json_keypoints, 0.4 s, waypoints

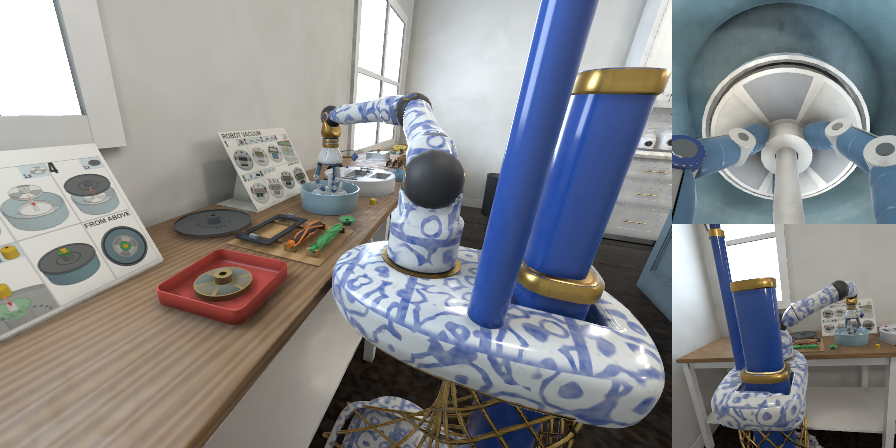R 458 -421 78, -1 1 -100, 0 100 1, 28, tips 0 -20 146, 20 12 146, -20 12 146. Base. Camera 12 592 360, 35 -86 -36, -92 -39 4
{"arm": {"points": [459.7, -421.4, 198.0, 458.0, -444.7, 77.8, 458.2, -396.4, 78.1], "thumb": [0.0, -20.2, 145.8], "index": [19.9, 12.3, 145.8], "middle": [-19.5, 11.7, 145.8]}, "base": [0.0, 0.0, 0.000]}

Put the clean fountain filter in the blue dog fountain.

{"arm": {"points": [459.6, -421.3, 197.0, 458.0, -447.0, 76.8, 458.2, -394.2, 77.2], "thumb": [0.0, -22.9, 146.2], "index": [22.1, 14.1, 146.2], "middle": [-21.5, 13.5, 146.1]}, "base": [0.0, -0.2, 0.000]}
